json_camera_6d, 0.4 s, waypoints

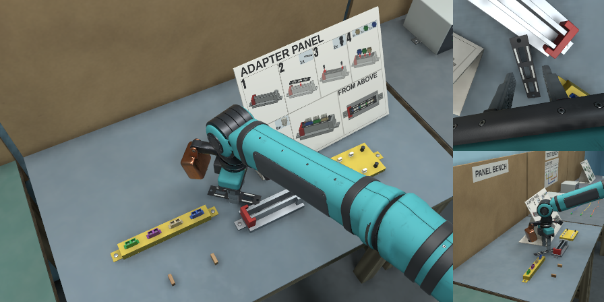R 25 91 1058, 6 58 81, -27 79 -55, 44. Camera 965, 0 -57 -82
{"arm": {"position": [0.025, 0.091, 1.058], "rotation": [0.961, 0.187, -0.206, -0.271, 0.790, -0.550], "gripper": 0.044}}

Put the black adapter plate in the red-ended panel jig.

{"arm": {"position": [0.022, 0.096, 1.074], "rotation": [0.959, 0.185, -0.216, -0.276, 0.789, -0.548], "gripper": 0.044}}
